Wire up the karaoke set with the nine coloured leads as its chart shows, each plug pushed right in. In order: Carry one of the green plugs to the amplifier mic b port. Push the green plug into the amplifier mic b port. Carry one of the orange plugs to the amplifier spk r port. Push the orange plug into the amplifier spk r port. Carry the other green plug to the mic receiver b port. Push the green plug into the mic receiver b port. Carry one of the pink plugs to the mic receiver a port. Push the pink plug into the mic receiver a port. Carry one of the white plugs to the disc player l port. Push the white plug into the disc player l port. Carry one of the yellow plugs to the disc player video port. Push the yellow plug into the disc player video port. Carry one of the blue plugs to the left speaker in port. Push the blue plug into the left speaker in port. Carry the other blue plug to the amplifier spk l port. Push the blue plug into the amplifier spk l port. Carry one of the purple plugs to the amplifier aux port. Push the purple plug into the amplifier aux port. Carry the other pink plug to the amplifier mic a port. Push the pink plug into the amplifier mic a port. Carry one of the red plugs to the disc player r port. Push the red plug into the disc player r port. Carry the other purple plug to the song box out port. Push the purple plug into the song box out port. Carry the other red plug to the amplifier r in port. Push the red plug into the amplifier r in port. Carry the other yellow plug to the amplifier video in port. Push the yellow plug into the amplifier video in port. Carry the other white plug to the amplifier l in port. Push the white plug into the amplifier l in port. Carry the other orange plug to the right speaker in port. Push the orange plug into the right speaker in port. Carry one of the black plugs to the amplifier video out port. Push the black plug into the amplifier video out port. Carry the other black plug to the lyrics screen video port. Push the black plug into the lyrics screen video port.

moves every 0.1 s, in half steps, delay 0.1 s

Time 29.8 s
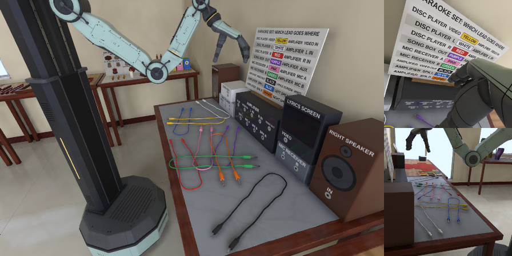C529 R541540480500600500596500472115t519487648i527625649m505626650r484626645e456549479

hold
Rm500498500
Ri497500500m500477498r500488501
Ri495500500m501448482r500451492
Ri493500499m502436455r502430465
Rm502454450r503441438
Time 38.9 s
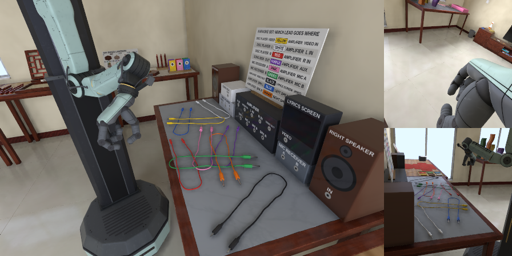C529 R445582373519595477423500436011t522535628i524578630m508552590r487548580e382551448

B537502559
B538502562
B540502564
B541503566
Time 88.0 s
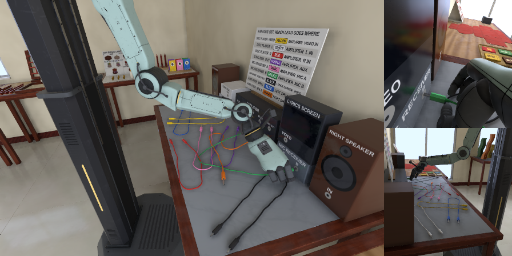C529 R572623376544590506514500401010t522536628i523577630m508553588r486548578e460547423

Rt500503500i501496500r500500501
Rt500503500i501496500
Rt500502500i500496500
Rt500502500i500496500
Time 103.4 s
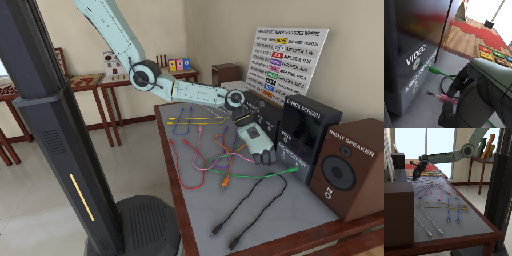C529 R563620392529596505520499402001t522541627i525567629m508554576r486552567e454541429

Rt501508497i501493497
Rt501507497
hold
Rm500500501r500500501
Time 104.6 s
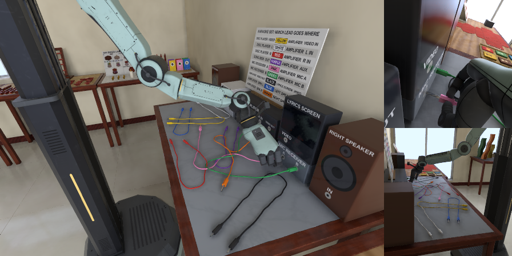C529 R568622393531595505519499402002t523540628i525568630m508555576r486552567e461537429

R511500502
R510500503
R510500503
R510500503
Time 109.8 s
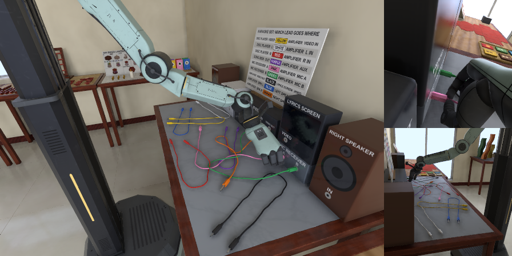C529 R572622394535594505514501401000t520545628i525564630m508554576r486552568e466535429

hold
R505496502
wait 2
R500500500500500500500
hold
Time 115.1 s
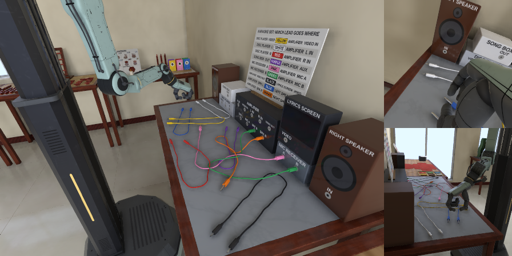C529 R479610549495596529598499520010t522536629i523576631m508553589r487548580e416550444

R488498525
hold
R498500501502498499500
hold
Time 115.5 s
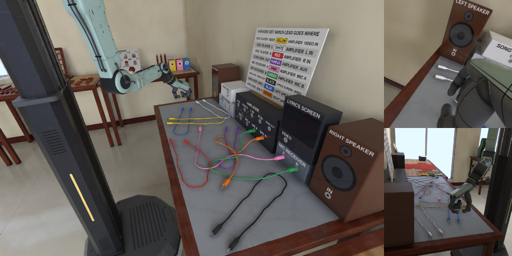C529 R477610554494596529597499524010t522536629i523576631m508553589r487548580e417550447

hold
B505500500
B516500500
B529500500
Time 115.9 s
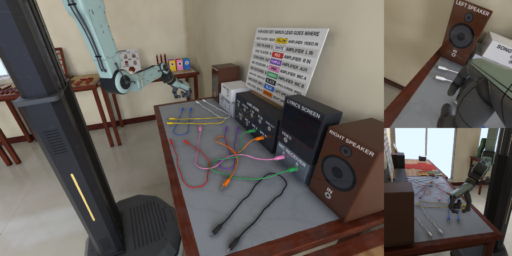C529 R478610554494595529597499524010t522536629i523576631m508553589r487548580e418550447

R507504502499500503500 B540500500
B546500499
B546500499
B540500500
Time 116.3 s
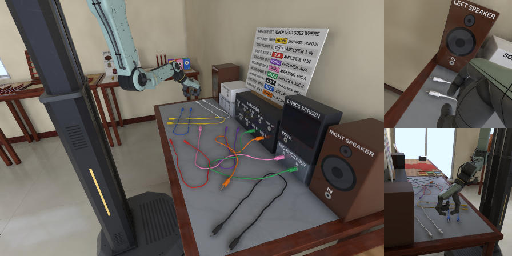C529 R496611561493596529597500524010t522536629i523576631m508553589r487548580e433550453

B529500500
B515500500
hold
hold
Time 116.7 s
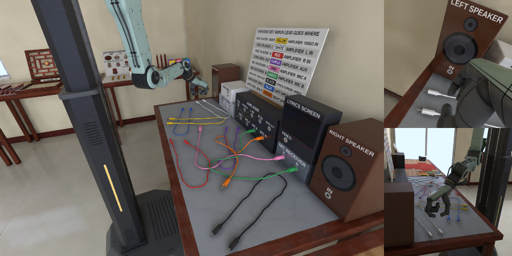C529 R506611565493596529597500524010t522536629i523576631m508553589r487548580e446550458

hold
hold
hold
hold
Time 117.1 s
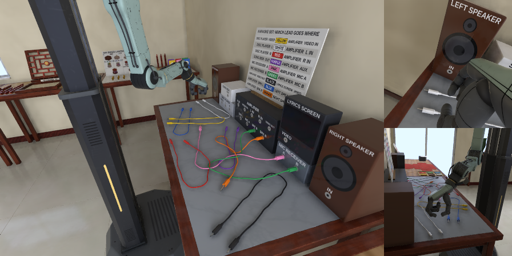C529 R505610564493596529597500524010t522536629i523576631m508553589r487548580e445550458

hold
R500498500
R517500505
R533502510
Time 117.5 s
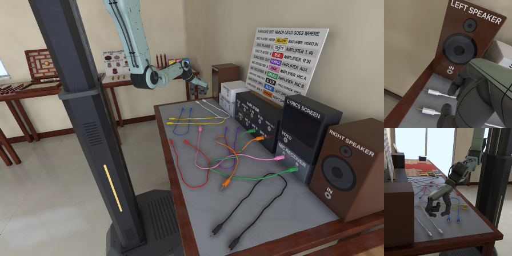C529 R505610565493596529597500524010t522536629i523576631m508553589r487548580e445550458

R545504514
R545510514
R535522509
R521532505
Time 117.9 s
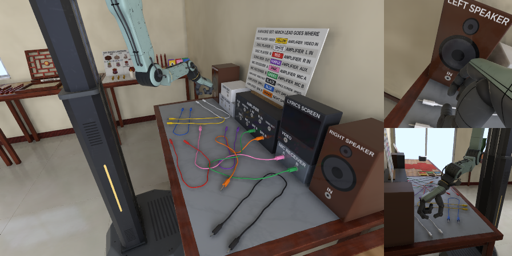C529 R514612567493596529597500525010t522536629i523576631m508553589r487548580e449549464

R511530502
R504526501
R500516500
R500504500
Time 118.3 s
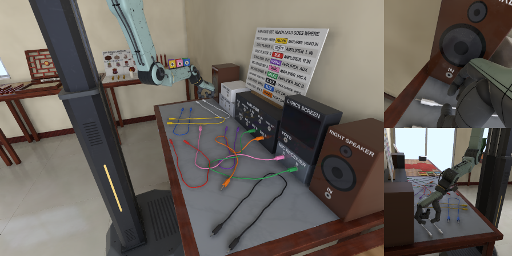C529 R517619568493596529597500524010t522536629i523576631m508553589r487548580e451548467

hold
hold
R496504514
R494508525
R494514532
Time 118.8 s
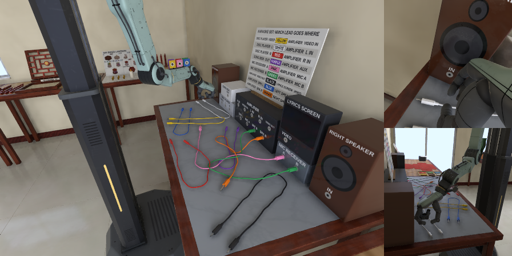C529 R517619569493596529597500524010t522536629i523576631m508553589r487548580e452548468

R494520530500498500500
R494522525
R495524517
R496522508
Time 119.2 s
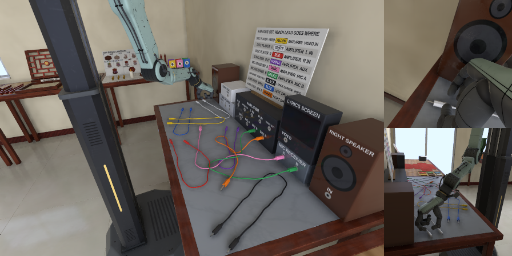C529 R515624576493596529597500525010t522536629i523576631m508553589r487548580e454546474

R499520503
R501514502
R500510500
R499508498
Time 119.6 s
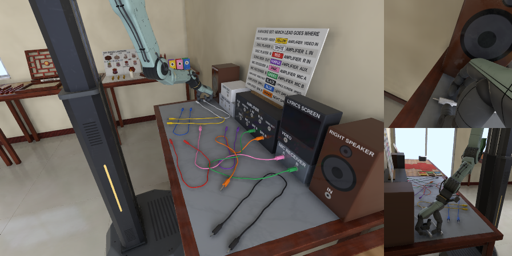C529 R515628577493595529597500525010t522536629i523576631m508553589r487548580e455545477

hold
hold
Rt500502500i501496500
Rt500504500i501495500
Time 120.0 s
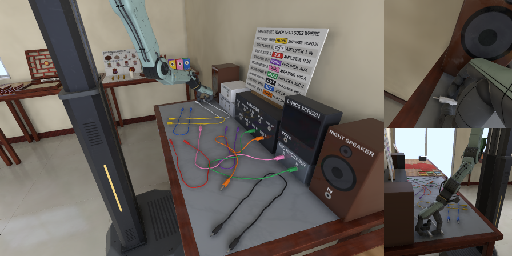C529 R515629577493595529597500525009t522536628i523576631m508553589r487548580e455545477

Ri501495500
Ri500495500
R500504500i500495500
Rt499502500i500495500
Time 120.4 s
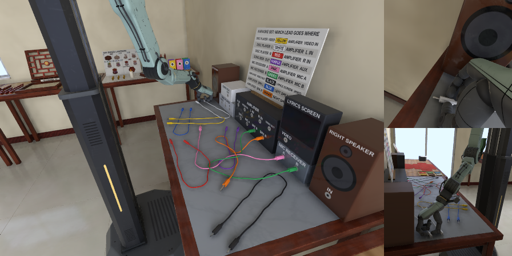C529 R515629577493595529597500525003t523539628i525571631m508553589r487548580e455545477

Rt499503501i500498500
Rt500505498i501494497m500499499r500500499
Rt502512494i503488492m500500496r500500496
Rt502518490i504482488
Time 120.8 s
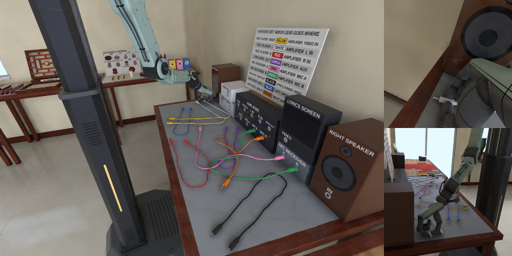C529 R515629577493595529597500525000t522541628i524567631m508553589r487548580e455545477

Ri503484489m500500496r500500496
Rt502519490i502483490m500500496r500500497
Rm500500496r500500497
R501504497m500500496r500501497
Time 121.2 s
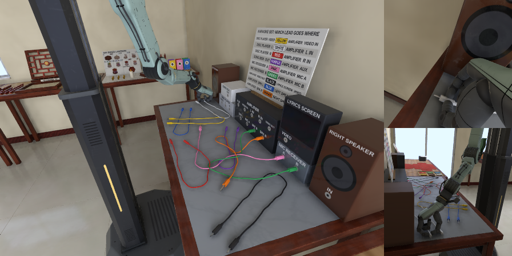C529 R515629577493595529597500525000t523542627i525566629m508553584r487548574e455545477

Rm500500496r500501497
hold
Rm500500497r500501497
hold
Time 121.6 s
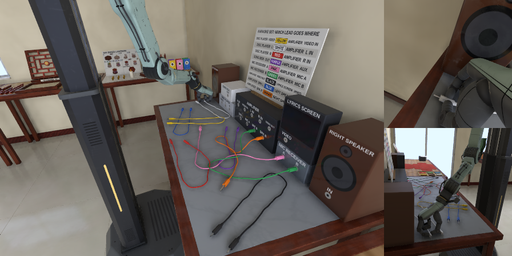C529 R515629577493595529597500525000t523542628i525565630m508553579r487549571e455545477

Rm500501498r500501498
hold
Rr500501499
R499490498
R496472495498502501500
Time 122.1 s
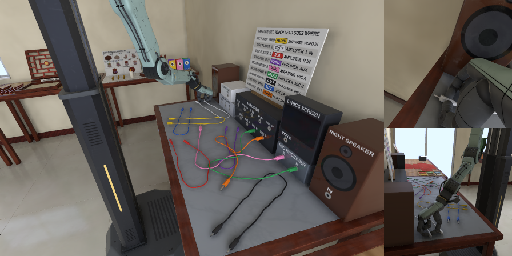C529 R515629577493595529597500525000t523542628i525565630m508554576r486551568e455545477

R489452487498510501500t501515492i502486492m500500499r500501499
R477442470500522500500t501511495i502490495
R468446452500534500500t501513493i501488493
R471460440498546501500t502515492i501486492
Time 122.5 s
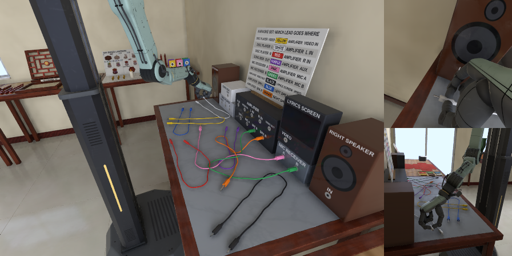C529 R513621575494596529598500519000t523542628i527566630m508554576r486552567e451547471

R484474438499554503500t502517490i502484490
R505482441499554503500t503519489i504483489
R523488443499554504500
R534490446499554504500
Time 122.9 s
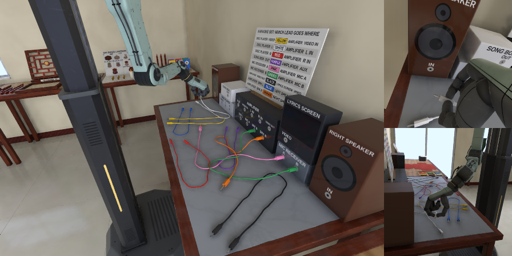C529 R509613561504595529599501483000t523542628i525566630m508554575r486552567e447548465

R536492447499554504500
R532494446499556503500
R525494445499556503500
R519494445501556502500
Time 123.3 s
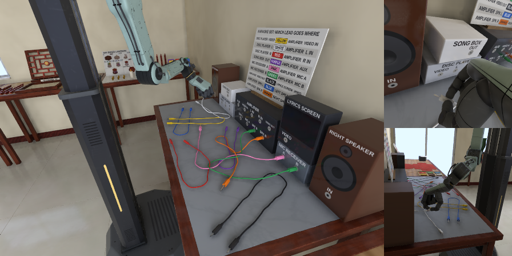C529 R517611548514595526580504441000t523543628i525566630m508554575r486552567e449548468

R514496442501556502500
R511496441501554502500
R513500447501552502500
R518512454501548502500
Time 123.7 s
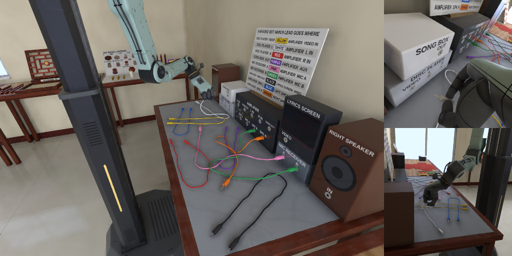C529 R521609535523595520549507413000t523543628i525566630m508554575r486552567e452547471

R522526465498538501500
R524540479498524501500
R523542492500512500500
R518534498500506500500
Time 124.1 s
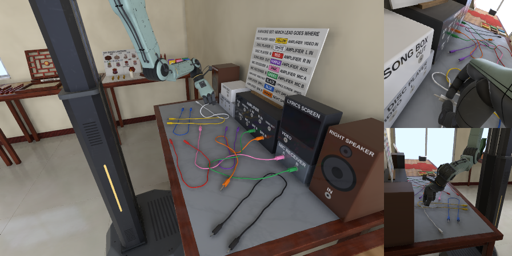C529 R525615527527595514523508403000t523543628i525566630m508554575r486552567e456545475

R511522500
hold
Rt502517490i503485491
Rt501513493i502488494m500501499
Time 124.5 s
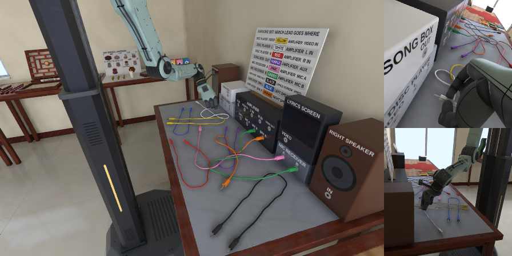C529 R528620526527595513520507402000t523543628i525566630m508554575r486552567e459544477

Rt501509495i502492496r500500499
Rt501508496i502493497
Rm500500501
R505502502r500500501
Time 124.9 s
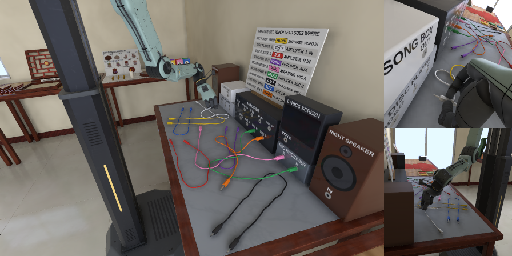C529 R528620526527595513520508402000t523542628i525566631m508555574r486552566e459544477

R514504504
R520504503499500503500
R520506503
R519504506
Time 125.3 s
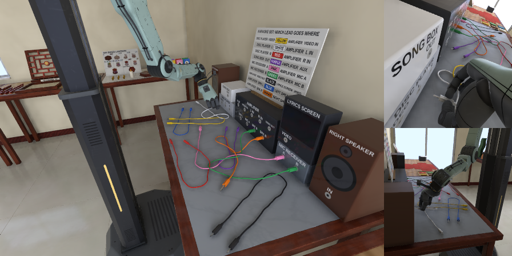C529 R530621527526596513520507402000t523542628i526566631m508555575r486552567e461543479

R519504506501500502500
R518502504
R518500504
R517500505
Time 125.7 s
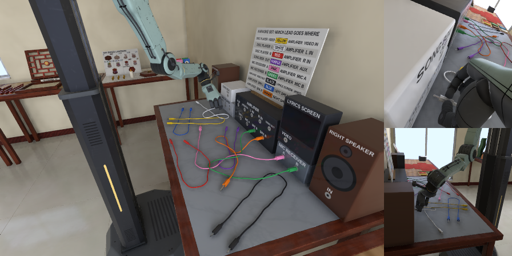C529 R535622528525596513520508402000t523542628i526566631m508555575r486552567e464541482

R514500504
R510500503
R507500502
R507498502
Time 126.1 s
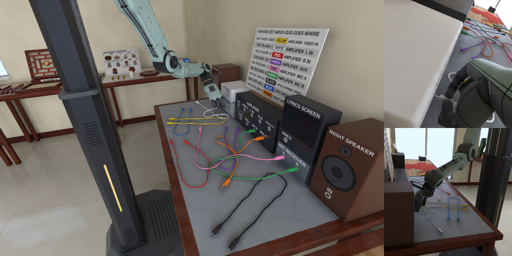C529 R538622529525596513520508402000t524542628i526566631m508555575r486552567e466539484

R507498502501500497500
R510498503t501510494i500490494
R510496505501500497500t502512493i501488493
R510496505t502514492i502487492
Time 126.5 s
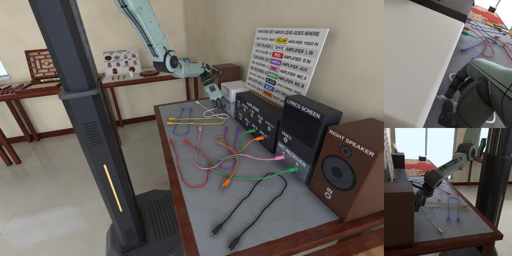C529 R539622529526596513520508402000t523542628i525566631m508555575r486552567e467539485

R507498502499500498500t503516491i503485491
Rt503518490i502483490
Rt503519490i499482488
hold
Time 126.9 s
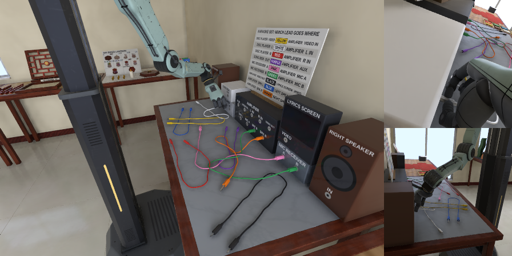C529 R540622530527595513520507402000t522543628i527566631m508555575r486552567e467539485

Rt505519489i503483489
hold
Rt502510495i501491495
Rt499500500i500499500
Rt500499500i501500500
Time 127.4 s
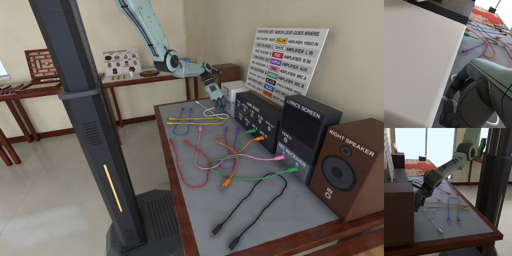C529 R540621530527595513520507402000t522542628i525565631m508555575r486552567e467539485

Ri500501500
Rt501499500
Ri500501500
Rt501495500i500505499m500500501r500500501
Rt501493500i499510499m500499506r500498505
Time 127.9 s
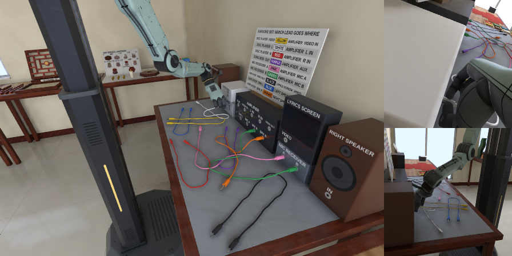C529 R540621530527595513520507402002t521540628i525568631m508555575r486552567e467539485

Ri499508499m500497509r500499506
Rt500499500i499504500m500498509r500499506
Rt500502500m499500507r500499506
Rt500504501i500499501m499500505r500498505
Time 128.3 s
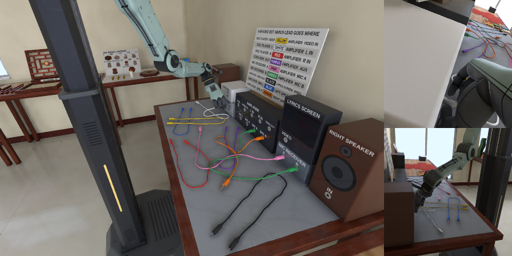C529 R540621530527595513520507402010t522535628i524576630m508552585r486551574e467539485

R496502499501500497500r500498505
R486504496502504495500i500499500m500500502
R478504493502508493500
R476504493502508493500
